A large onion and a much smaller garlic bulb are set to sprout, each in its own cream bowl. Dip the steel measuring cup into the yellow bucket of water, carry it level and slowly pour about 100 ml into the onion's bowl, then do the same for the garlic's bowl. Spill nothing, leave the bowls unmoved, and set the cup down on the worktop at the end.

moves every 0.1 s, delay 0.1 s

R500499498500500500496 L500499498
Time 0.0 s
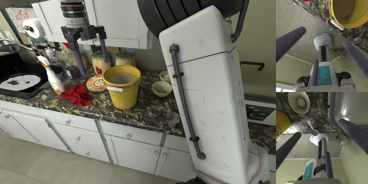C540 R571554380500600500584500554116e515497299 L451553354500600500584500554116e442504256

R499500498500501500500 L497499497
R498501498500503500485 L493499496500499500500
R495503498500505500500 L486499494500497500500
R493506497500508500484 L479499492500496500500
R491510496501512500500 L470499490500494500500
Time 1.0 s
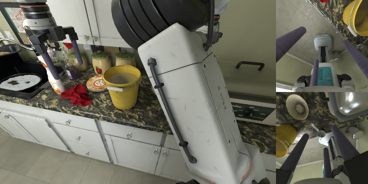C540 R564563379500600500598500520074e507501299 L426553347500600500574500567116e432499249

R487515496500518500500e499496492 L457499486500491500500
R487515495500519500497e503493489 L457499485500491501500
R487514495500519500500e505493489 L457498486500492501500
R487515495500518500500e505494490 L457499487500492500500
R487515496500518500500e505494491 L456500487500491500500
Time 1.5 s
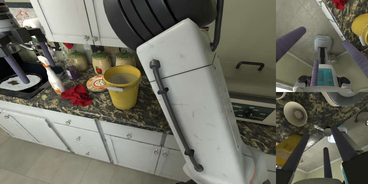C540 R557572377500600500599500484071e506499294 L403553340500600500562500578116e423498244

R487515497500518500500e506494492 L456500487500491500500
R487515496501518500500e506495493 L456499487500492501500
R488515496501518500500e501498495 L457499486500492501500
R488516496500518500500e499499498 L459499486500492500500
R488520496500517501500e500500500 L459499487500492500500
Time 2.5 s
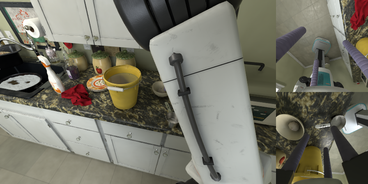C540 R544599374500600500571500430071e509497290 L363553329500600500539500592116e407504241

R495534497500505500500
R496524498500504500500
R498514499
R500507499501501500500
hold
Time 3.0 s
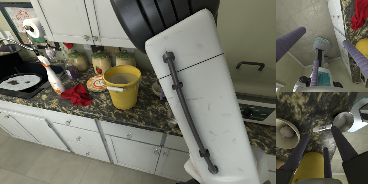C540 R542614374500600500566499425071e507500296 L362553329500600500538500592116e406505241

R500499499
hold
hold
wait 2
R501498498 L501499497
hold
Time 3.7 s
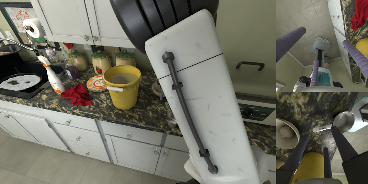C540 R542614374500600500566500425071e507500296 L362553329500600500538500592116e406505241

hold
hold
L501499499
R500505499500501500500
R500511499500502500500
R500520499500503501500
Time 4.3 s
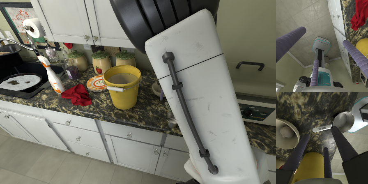C540 R542615374500600500565500424071e507500296 L362553328500600500538500592116e406505241

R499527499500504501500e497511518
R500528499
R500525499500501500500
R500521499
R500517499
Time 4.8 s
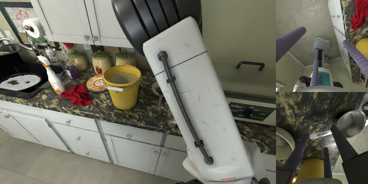C540 R541628374500600499562500421071e507504304 L362553328500600500538500592116e406504241

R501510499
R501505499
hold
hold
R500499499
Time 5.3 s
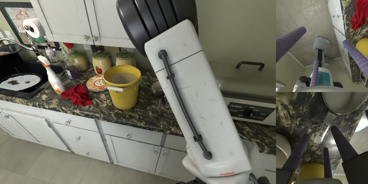C540 R541634374500600500562500421071e507506308 L362553328500600500538500592116e406504241

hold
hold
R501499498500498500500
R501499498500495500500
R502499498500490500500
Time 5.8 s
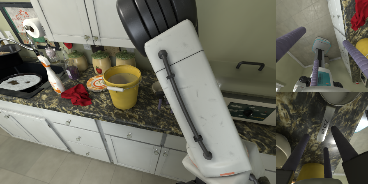C540 R542634373500600500562500422071e507506307 L362553328500600500538500592116e406504241

R504499497500486500500e503500502
R504499497500484500500
R504499497500483500500
R504499497500483500500
R505499496500483500500
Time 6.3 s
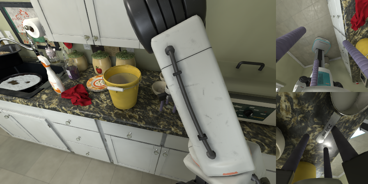C540 R543634373500600499580500441071e510504307 L362553328500600500538500592116e406504241

R505499496500483500500
R506499496501483500500
R506499496501483500500
R506499496500483500500e506498502
R506498496500483500500
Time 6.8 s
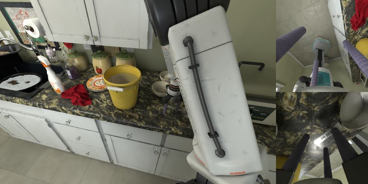C540 R546634371500600500595500470071e517501307 L362553328500600500538500592116e406505241

R506499496500483500500
R505499495500484500500
R505499496500486500500
R504499497500490500500
R503499498500493499500
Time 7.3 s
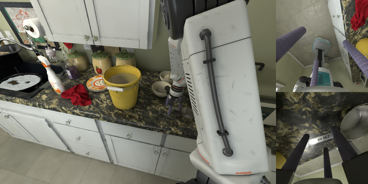C540 R549633369500600500600500500071e522498307 L362553328500600500538500592116e406505241

hold
hold
R500499498500500500460
R500499498500500500460
R500499499501500500460
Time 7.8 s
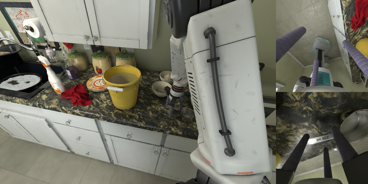C540 R549633369501600500600499507071e523498307 L362553328500600500538500592116e406505241

R500499499501500500460
R500499499500500500462
hold
hold
hold
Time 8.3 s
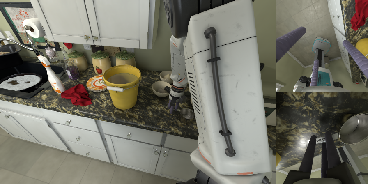C540 R549633369501600500600499507030e523498306 L362553328500600500538500592116e406505241

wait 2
R501498499
R501495499
R500489499
R499479499
R497471499500499501500
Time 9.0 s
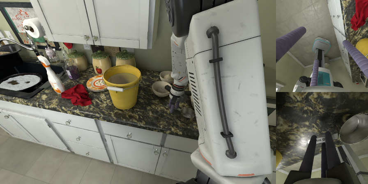C540 R549631369500600500600500507029e523497305 L362553328500600500538500592116e406504241

R490464501500498501500e491493480
R483459503500496500500
R475457505500494499500
R469457506499492500500
R466457506499491500500
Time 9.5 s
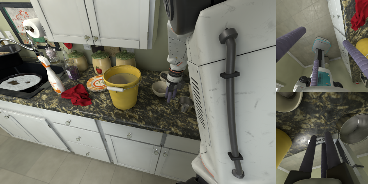C540 R540610371500600501599500514029e519493292 L362553329500600500538500592116e406505241

R465457507500491501500e493499484
R465457507500491501500e494500487
R466456507500491500500e497499491
R466457507500491500500e499499495
R465459508500491501500
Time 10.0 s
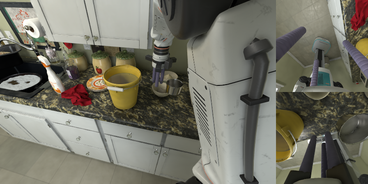C540 R521586375501600501595499531029e516491282 L362553329500600500538500592116e406505241

R463463510500491503500
R460469512500492505500e502501512
R456478514500494508500e501503517
R451484516500495510500e503505522
R450487518500495511500e504506525
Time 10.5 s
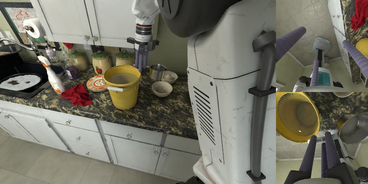C540 R498570382492600500589507544029e517491284 L362553329500600500538500592116e406504241

R450488519501495512500e503507527
R450488519501495513500e502509528
R451489517501496512500
R456490516501496511500
R463491514501497510500
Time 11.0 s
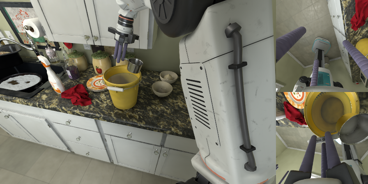C540 R471563392472596499582525552029e518495297 L362553328500600500538500592116e406504241

R475494510501498507500
R486496505500499504500
R495498501
R499498499501500501500
hold
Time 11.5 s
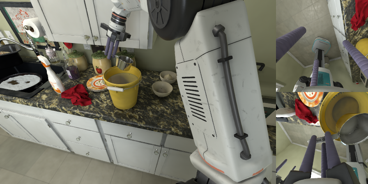C540 R460561396463593498577532555029e518498304 L362553328500600500538500592116e406504241

hold
R502502499500500501500
R502504499500499504500
R503507499500499507500
R505511498499499509500
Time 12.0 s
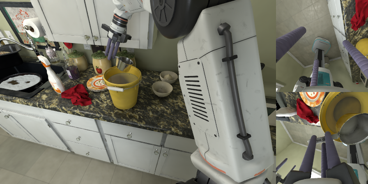C540 R461563396459591498575535556029e520498303 L362553328501600500538500592116e406504241

R506518498499499511500e513499507
R506523498500499512500e513500508
R505528499500499509500e511502510
R504530499500499506500e506505513
R502530499500500503500e500507512
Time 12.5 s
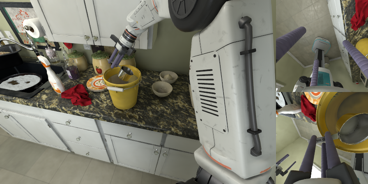C540 R463575395443582496567549556029e527496306 L362553328500600500538500592116e406504241

R501528498e497507511
R501524498e495507510
R501518498e495507509
R501513498e496506508
R500508499e497505507
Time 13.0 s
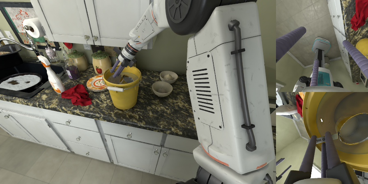C540 R463589395442581496566550556029e527499310 L362553328500600500538500592116e406504241

R500504499e497504506
R501501499e498503505
R501498499e498502504
R501495499e499502503
R500491499e499502501
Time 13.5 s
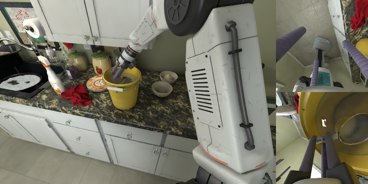C540 R463591395442581496566550556029e527499311 L362553328500600500538500592116e406504241

R500488498e499501500
R501485498
R501483499
R500483499
R500486499
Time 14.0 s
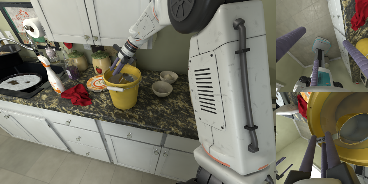C540 R463584395442581496566550556029e528498309 L362553328500600500538500592116e406504241

R500488499
R499489499
R499490499
R500491498
R500491498
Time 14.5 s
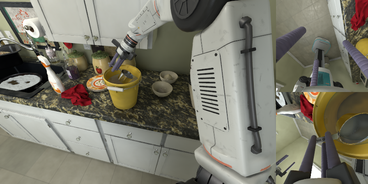C540 R463578395442581496566550556029e529497307 L362553328500600500538500592116e406504241

R500491499e495502502
R499491499
R499492499500500498500
R499492498500500495500
R499493498501500493500
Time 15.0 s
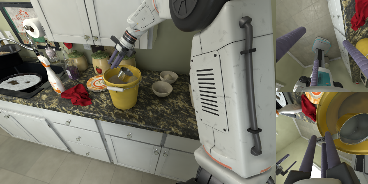C540 R462574395443582496567549556029e528497306 L362553328500600500538500592116e406504241

R498493499501500491500
R498494498501500489500
R498494499501500488500
R499495499501500487500
R499496499501500487500
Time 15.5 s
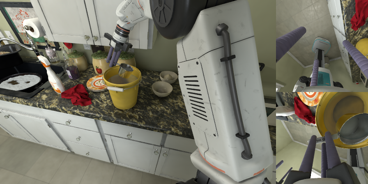C540 R461572395460592497575534557029e519498304 L362553328500600500538500592116e406504241

R499497498501500487500
R501500498501500487500
R501500499501499488500
R501500499501499492500
hold
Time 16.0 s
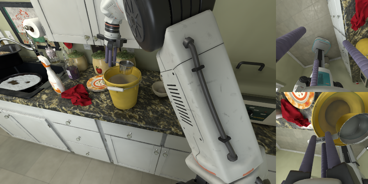C540 R460571395482598499580515558029e510502304 L362553328500600500538500592116e406504241

hold
hold
hold
hold
hold
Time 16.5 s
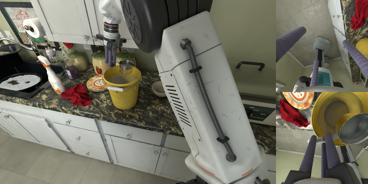C540 R461571395483599499580514558029e509503304 L362553328500600500538500592116e406504241

hold
R503500499500500494500
R506502499500499490500
R510503498501497490500
R517502498501495491500e491505500
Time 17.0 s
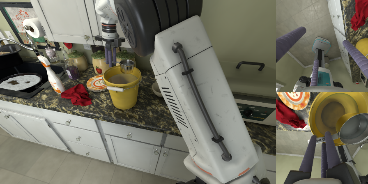C540 R462573395492600499581507559029e506504304 L362553328500600500538500592116e406504241

R525500497501492494500e498500498
R533500496501489496500e506495496
R540499496500487498500e513491496
R543499496500486499500e517489497
R544500496500485499500e519489498
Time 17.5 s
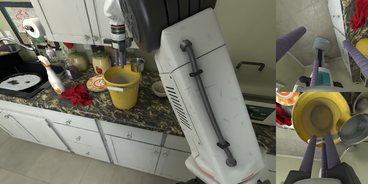C540 R478573394500600500568500573029e508501301 L362553328500600500538500592116e406504241

R545500497500485499500e520490499
R545499497500485499500e521491499
R546499497500485499500e523492500
R547499497500486499500e524493501
R547499498500486499500e524494502
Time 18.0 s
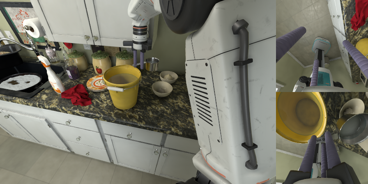C540 R503574393500600500544500590029e521494298 L362553328501600500538500592116e406504241

R545500499500485499500e524495503
R542502500500485499500e524497505
R538504503500485500500e523499508
R533506505500485500500e521501510
R528509508501485499500e518503513
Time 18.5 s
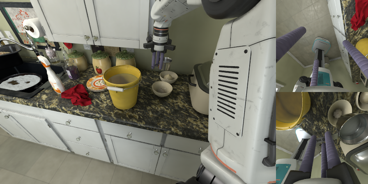C540 R525576395499600499517501599029e536491298 L362553328500600500538500592116e406505241

R524511510501485499500e516505515
R523511511501485499500e516507517
R522511512501485499500e516508517
R522511513501485500500e516509518
R522511513501485500500
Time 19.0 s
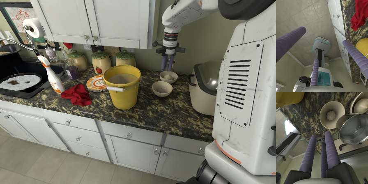C540 R538583401500600499487501599029e547493305 L362553328500600500538500592116e406504241

R522511514501485499500
R522512515501485499500
R522512516501485500500
R522511516501485500500
R523511516501485499500
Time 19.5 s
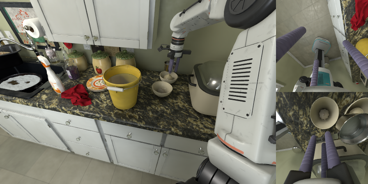C540 R551591410500600499459501591029e557499315 L362553328500600500538500592116e406504241

R523511517501485499500
R522511518501485500500
R522512519501485500500
R522511520501485500500
R522511520501485500500
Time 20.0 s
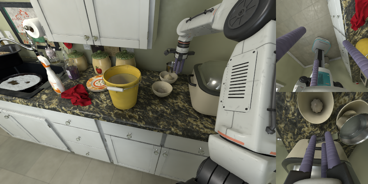C540 R563598421500600499435501576029e567509325 L362553328500600500538500592116e406504241

R522511521501485500500
R521511521501485500500
R520511522501485500500
R519510521501486500500
R516509518501488500500
